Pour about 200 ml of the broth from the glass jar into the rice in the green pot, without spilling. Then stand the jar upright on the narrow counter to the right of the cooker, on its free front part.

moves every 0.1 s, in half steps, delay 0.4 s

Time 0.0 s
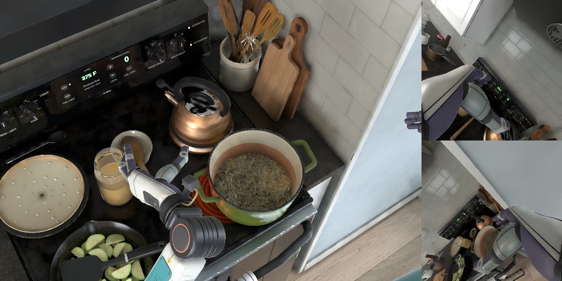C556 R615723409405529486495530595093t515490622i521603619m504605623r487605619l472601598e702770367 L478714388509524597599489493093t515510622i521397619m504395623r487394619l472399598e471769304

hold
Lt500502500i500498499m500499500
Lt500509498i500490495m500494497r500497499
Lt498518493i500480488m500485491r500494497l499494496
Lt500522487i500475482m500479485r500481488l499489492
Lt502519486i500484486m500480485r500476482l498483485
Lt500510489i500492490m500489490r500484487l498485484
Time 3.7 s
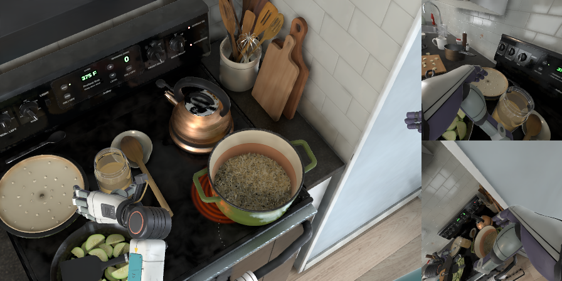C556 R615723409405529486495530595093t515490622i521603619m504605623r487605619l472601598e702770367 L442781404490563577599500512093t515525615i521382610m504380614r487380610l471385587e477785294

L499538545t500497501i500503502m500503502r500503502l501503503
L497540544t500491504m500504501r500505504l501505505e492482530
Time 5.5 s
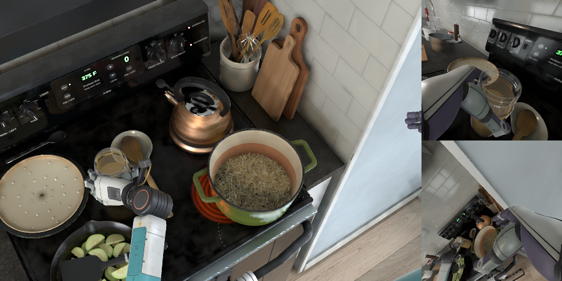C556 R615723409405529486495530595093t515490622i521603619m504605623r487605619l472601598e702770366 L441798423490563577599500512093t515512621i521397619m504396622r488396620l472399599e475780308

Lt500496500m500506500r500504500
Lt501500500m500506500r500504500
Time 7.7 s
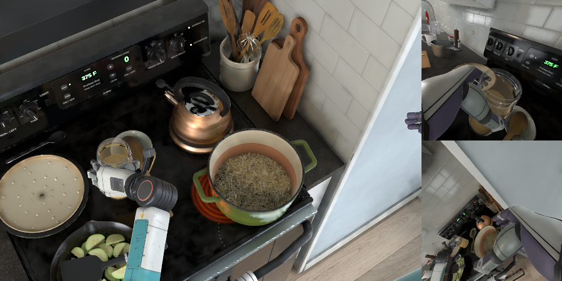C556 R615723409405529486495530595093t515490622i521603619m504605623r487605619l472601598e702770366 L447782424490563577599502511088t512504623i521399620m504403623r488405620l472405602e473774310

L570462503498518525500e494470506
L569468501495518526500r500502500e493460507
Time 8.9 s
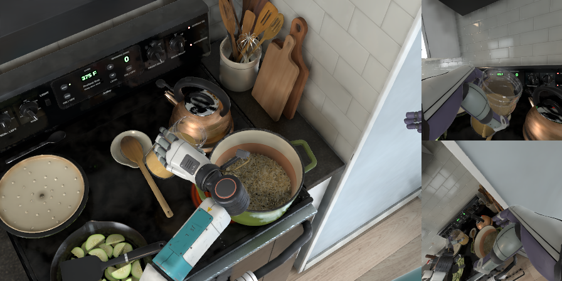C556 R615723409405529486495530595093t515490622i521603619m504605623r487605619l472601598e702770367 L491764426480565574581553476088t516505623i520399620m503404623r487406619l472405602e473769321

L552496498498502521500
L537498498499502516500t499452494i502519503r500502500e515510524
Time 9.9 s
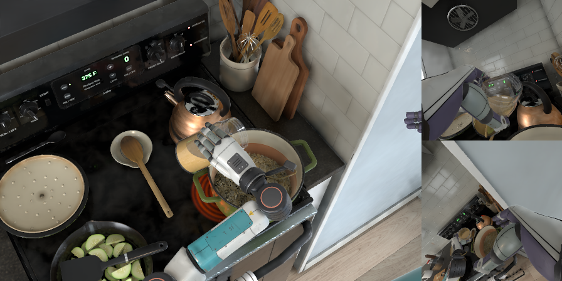C556 R615723409405529486495530595093t515490622i521603619m504605623r487605619l472601598e702770366 L511764427467561572562571468088t516505623i520401620m504404623r487407620l472405602e482780335

L502494494501500503500
hold
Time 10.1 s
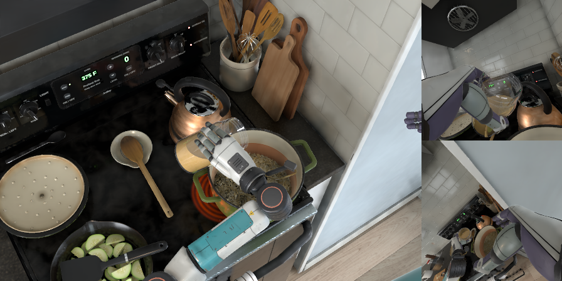C556 R615723409405529486495530595093t515490622i521603619m504605623r487605619l472601598e702770366 L511764427467561572562571468088t515505623i520401620m504404623r487407620l472405602e482780335

hold
L499494497499500504500
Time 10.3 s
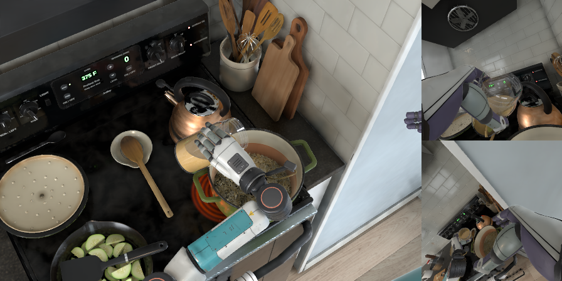C556 R615723409405529486495530595093t515490622i521603619m504605623r487605619l472601598e702770366 L511764427467561572562571468088t514505623i521401620m504404623r487407620l472405602e482780335

L502496497501500510500
L503500495501500517500
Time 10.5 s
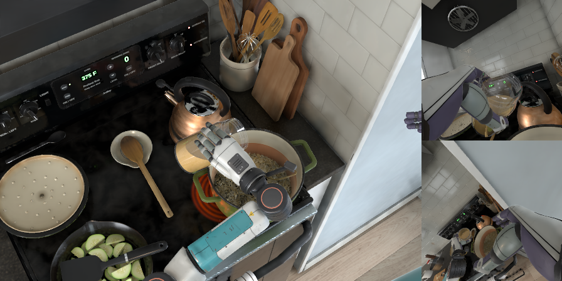C556 R615723409405529486495530595093t515490622i521603619m504605623r487605619l472601598e702770367 L511764427467561572562572468088t514505623i521401620m504404623r487407620l472405602e482780335

L505506496499500523500
L505510496498500528500
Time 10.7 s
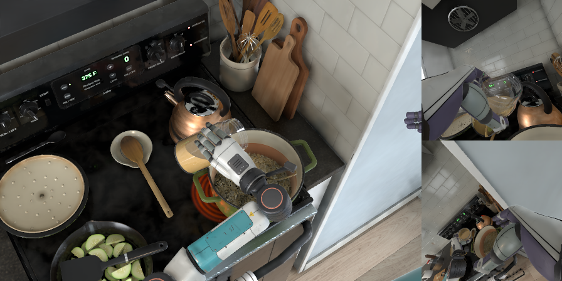C556 R615723409405529486495530595093t515490622i521603619m504605623r487605619l472601598e702770367 L511764427466561572562572468088t514505623i521401620m504404623r487407620l472405602e482780335

L507514497500500529500
L507514497500500529500
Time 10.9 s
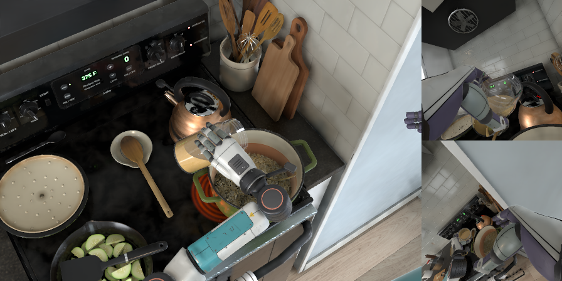C556 R615723409405529486495530595093t515490622i521603619m504605623r487605619l472601598e702770367 L511765427463559572558575468088t514505623i521401620m504404623r487407620l472405602e481780334

L507512497500500524500t501452494i501517503m500514500
L505510496501500520500t503452494i499520503r500501500
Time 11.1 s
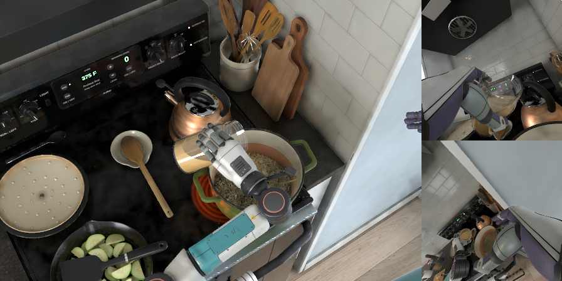C556 R615723409405529486495530595093t515490622i521603619m504605623r487605619l472601598e702770367 L511766427457556571550580467088t514505623i521401620m504404623r487407620l472405602e481780334

L504506498500500514500
L504502498499500512500
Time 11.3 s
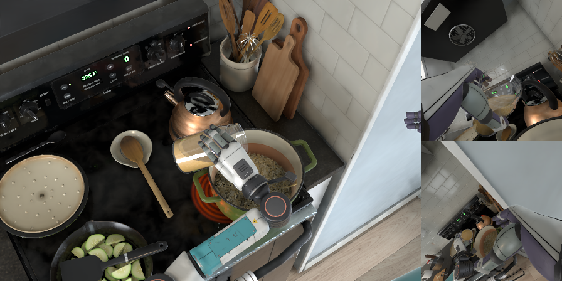C556 R615723409405529486495530595093t515490622i521603619m504605623r487605619l472601598e702770367 L512768427452551571542585467088t514505623i521401620m504404623r487407620l472405602e482781333

L504498498501500510500r500499500
L502498497499500509500t500451494r500498500
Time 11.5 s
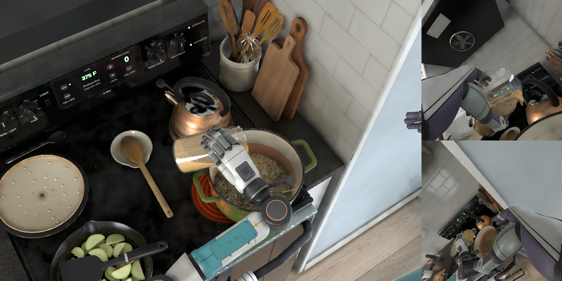C556 R615723409405529486495530595093t515490622i521603619m504605623r487605619l472601598e702770367 L512770427449548571536587467088t515505623i521400620m504404623r487407620l472405602e482782333

L502498497500500507500
L502498497502500508500r500501500
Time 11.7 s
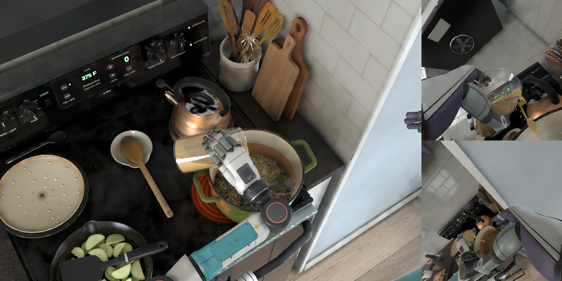C556 R615723409405529486495530595093t515490622i521603619m504605623r487605619l472601598e702770367 L512771427447546571533589467088t518505623i519401620m504405623r487408620l472405602e482782332

L504498498502500508500r501504500
L504498498500500507500
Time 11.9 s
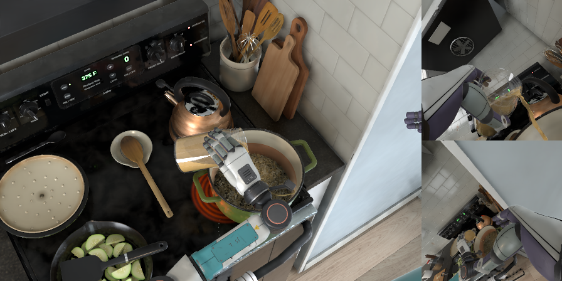C556 R615723409405529486495530595093t515490622i521603619m504605623r487605619l472601598e702770367 L512771427446545571530589466088t518505623i519401620m504405623r487407620l472405602e482782332

L504498498499500509500r500499500
L502498497499500509500r500496500
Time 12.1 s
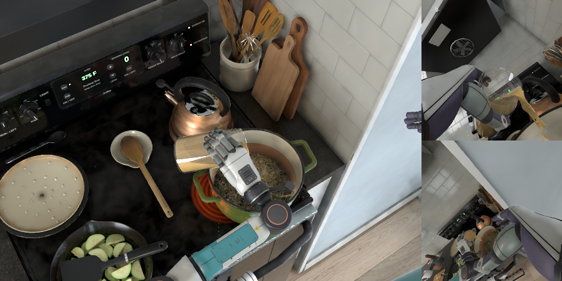C556 R615723409405529486495530595093t515490622i521603619m504605623r487605619l472601598e702770367 L512772427445544571528590467088t519505623i519401620m504405623r487406620l472405602e482782332

L502496497500500507500
L502496497500500507500r500501500
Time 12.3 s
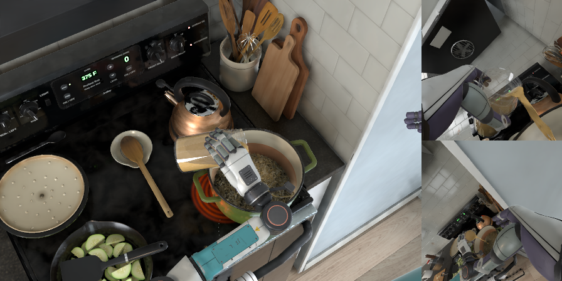C556 R615723409405529486495530595093t515490622i521603619m504605623r487605619l472601598e702770367 L513772427444543571527590467088t519505623i519401620m504405623r488409620l472405602e482783332

L504496498500500507500r500505501
L504494498500500507500
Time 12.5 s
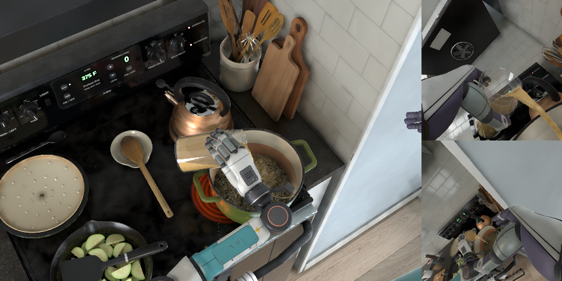C556 R615723409405529486495530595093t515490622i521603619m504605623r487605619l472601598e702770367 L513772427443541571524591466088t519505623i519401620m504405624r488407620l472405602e482783332

L502494497501500506500r500501500
L502494497501500506500r500502500
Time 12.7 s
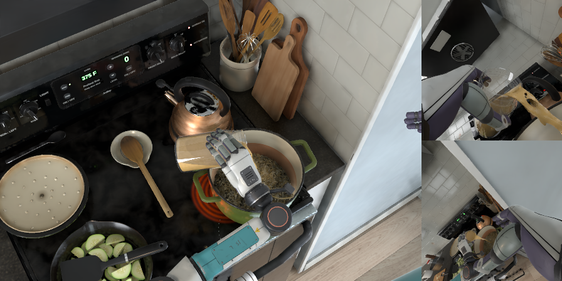C556 R615723409405529486495530595093t515490622i521603619m504605623r487605619l472601598e702770367 L513772427442541571523591466088t519505623i519401620m504405624r488405620l472405602e482783332

L502494497500500507500
R501498498 L504494498500500507500r500500499
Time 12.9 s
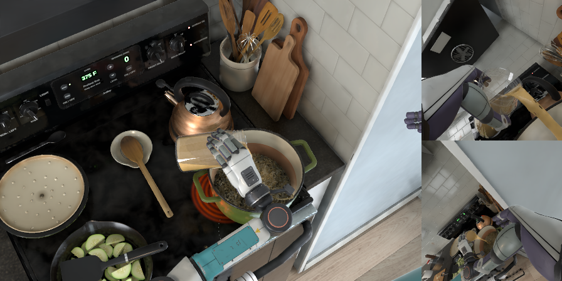C556 R615723409405529486495530595093t515490622i521603619m504605623r487605619l472601598e702770367 L513772427441540571521592466088t519505623i519401620m504405624r488409620l472405602e482783332

L504494498501500506500
Lr500497500
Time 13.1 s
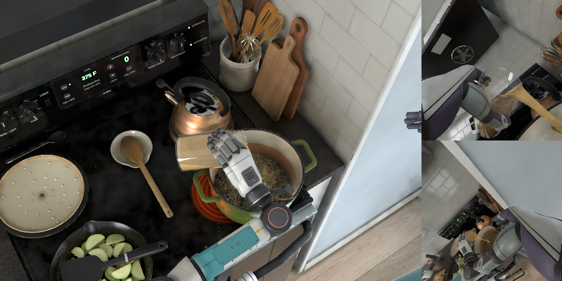C556 R615723409405529486495530595093t515490622i521603619m504605623r487605619l472601598e702770367 L513772427441539571520592466088t519505623i519401620m504405624r488408620l472405602e482783332

L501494498499500504500
L501496498501500503500
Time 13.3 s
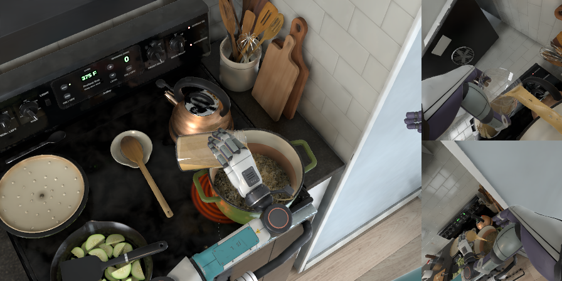C556 R615723409405529486495530595093t515490622i521603619m504605623r487605619l472601598e702770367 L513772427440538571518592466088t519505623i519401620m504405624r488409620l472405602e482783332

L498496496502500494500r500504500e497492501
L495494497501500481500e496494499
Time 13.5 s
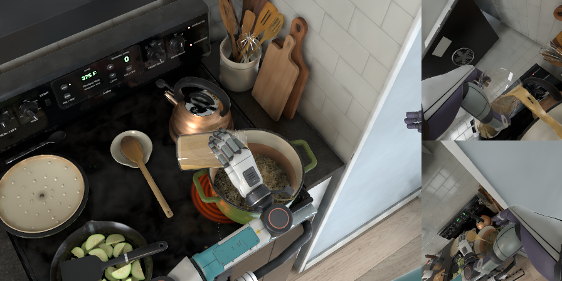C556 R615723409405529486495530595093t515490622i521603619m504605623r487605619l472601598e702770367 L513772427440537571517593466088t519505623i519401620m504405624r488408619l472405602e482783332

L492482497502500472500
L492474497501500467500r500496500
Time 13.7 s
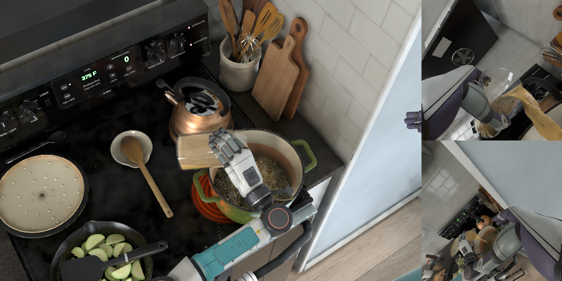C556 R615723409405529486495530595093t515490622i521603619m504605623r487605619l472601598e702770367 L513772427439537571517593466088t519505623i519401620m504405624r488406620l472405602e482783332

L492468497502500465500
L493466496502500465500e497486508
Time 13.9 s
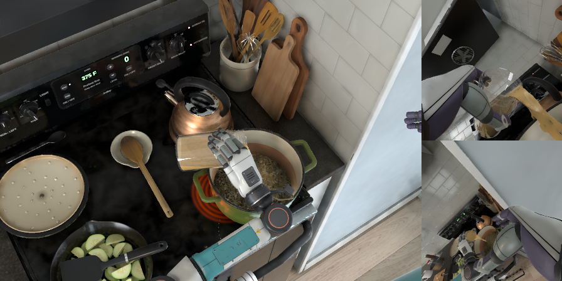C556 R615723409405529486495530595093t515490622i521603619m504605623r487605619l472601598e702770367 L513772427442541571524591467088t519505623i519401620m504405624r488409620l472405602e482782332

L493468496502500465500r500505500e497486508
L495468497502500465500e502494508
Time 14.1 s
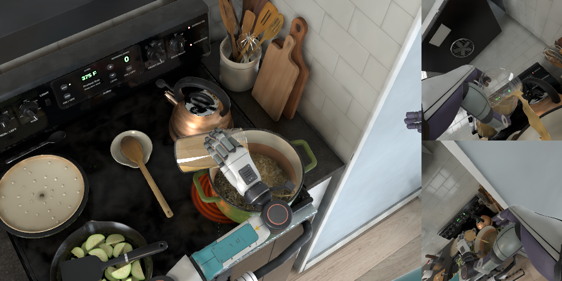C556 R615723409405529486495530595093t515490622i521603619m504605623r487605619l472601598e702770367 L512770427448548571536587467088t519505623i519401620m504405624r487408620l472405602e482782333

L497472498502500465500e503498509
L499476497502500465500t500451494i501521503r500496500e505500511
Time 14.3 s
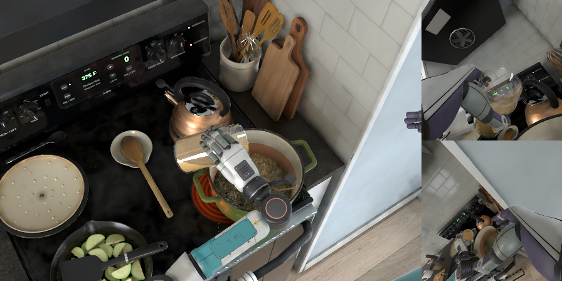C556 R615723409405529486495530595093t515490622i521603619m504605623r487605619l472601598e702770367 L511767427456555571548581467088t519505623i519401620m504405624r488405620l472405602e481781334

L502480497501500467500e505502511
L502482497501500469500e505504511
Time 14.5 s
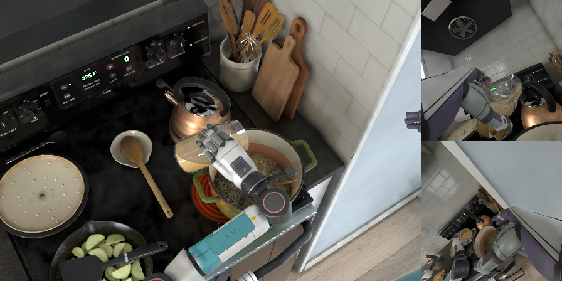C556 R615723409405529486495530595093t515490622i521603619m504605623r487605619l472601598e702770366 L511764427464560572559574468088t518505623i519401620m504405624r487409620l472405602e482780334

L502484497502500472500t501452494r500505500e506506509
L502488497501500474500e507506507
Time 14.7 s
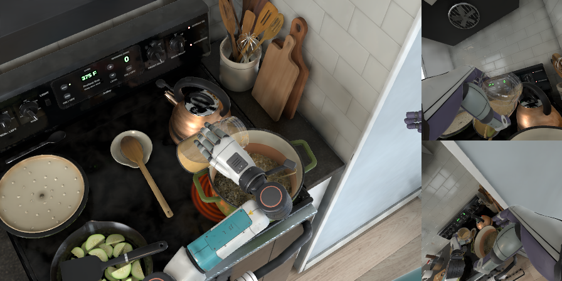C556 R615723409405529486495530595093t515490622i521603619m504605623r487605619l472601598e702770366 L511762427473564572569564468088t518505623i519401620m504405624r487408620l472405602e482780335

L502490497502500479500e506504506
L504492498501500484500t503452494r500497500e506504506
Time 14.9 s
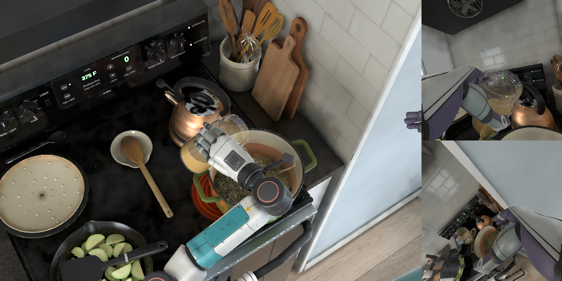C556 R615723409405529486495530595093t515490622i521603619m504605623r487605619l472601598e702770367 L511761427482567572577555468088t518505623i519401620m504405624r487405620l472405602e483780337

L504494498501500488500e504504505
L501494498500498493500
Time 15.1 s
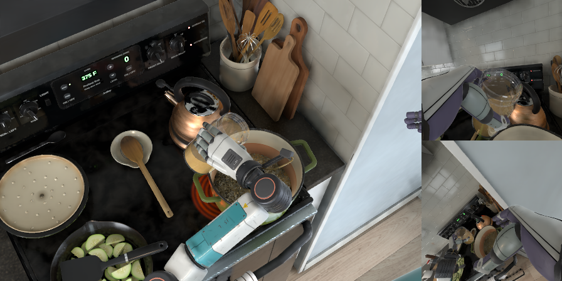C556 R615723409405529486495530595093t515490622i521603619m504605623r487605619l472601598e702770367 L512760427489568572583547468088t517505623i519401620m504405624r487408620l472405602e484781337

Lr500505500
L499494497501500498500
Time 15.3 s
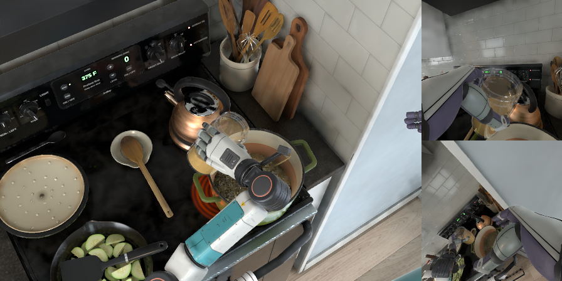C556 R615723409405529486495530595093t515490622i521603619m504605623r487605619l472601598e702770367 L512760427494569573586541468088t517505623i519401620m504405624r487408620l472405602e484782338

L501494496
Lt504452494r500496500
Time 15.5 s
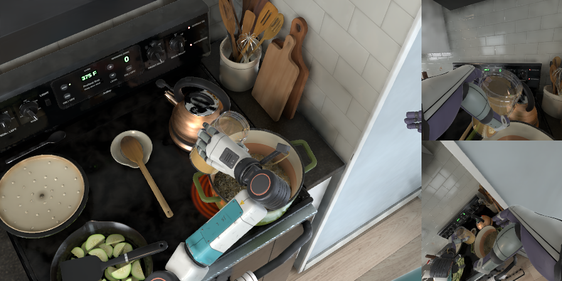C556 R615723409405529486495530595093t515490622i521603619m504605623r487605619l472601598e702771367 L513760427496569573587538469088t517505623i519401620m504404624r487405620l472405602e485783339

hold
hold
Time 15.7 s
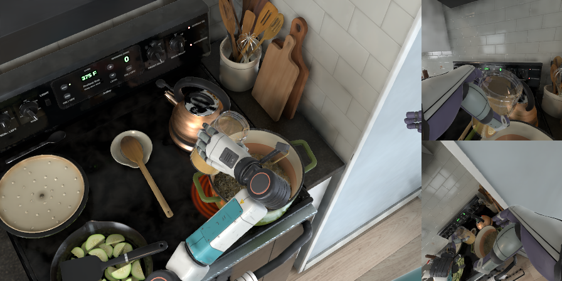C556 R615723409405529486495530595093t515490622i521603619m504605623r487605619l472601598e702770367 L513760427497569573588537469088t517505623i519401620m504405624r487408620l472405602e485783339

L499496497500500507500t504452494i500521503r501505500
L499498497501500513500
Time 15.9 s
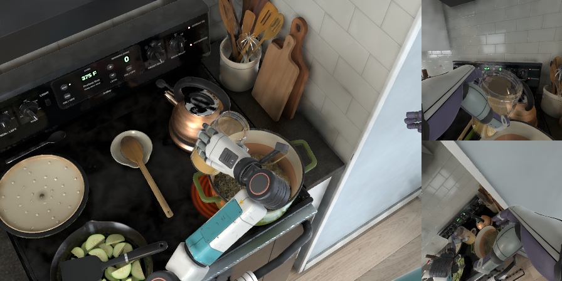C556 R615723409405529486495530595093t515490622i521603619m504605623r487605619l472601598e702770367 L513760427497569573588537469088t517505623i519401620m504405624r487408620l472405602e485783338

L498498496501500520500
L498500496501500527500r500497500
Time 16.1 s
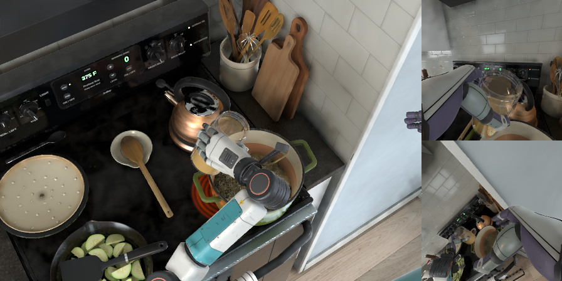C556 R615723409405529486495530595093t515490622i521603619m504605623r487605619l472601598e702770367 L513760427497569573588537469088t518505623i519401620m504405624r487405620l472405602e485783338

L499500497500502532500
L499502497499502533500
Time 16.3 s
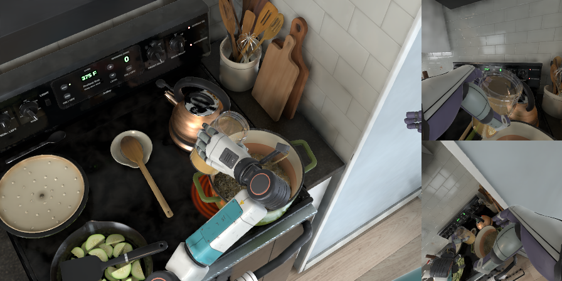C556 R615723409405529486495530595093t515490622i521603619m504605623r487605619l472601598e702770367 L512760427494568573586541469088t518505623i519401620m504405624r488408620l472405602e484782338

L499506497499500533500r500505500
L501510498499500533500e492494490
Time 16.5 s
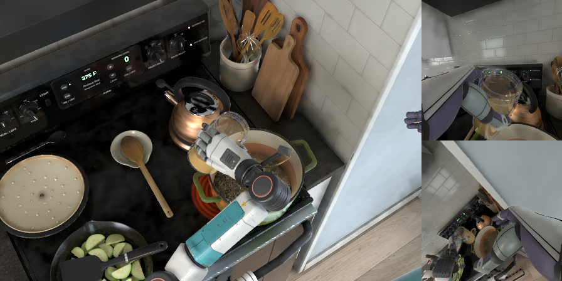C556 R615723409405529486495530595093t515490622i521603619m504605623r487605619l472601598e702770367 L512760427487567573582549469087t519505623i519401620m504405624r488408620l472405602e483782337

L501510498499500533500e494494491
L502512497499500533500t500451494r500495500e494494491
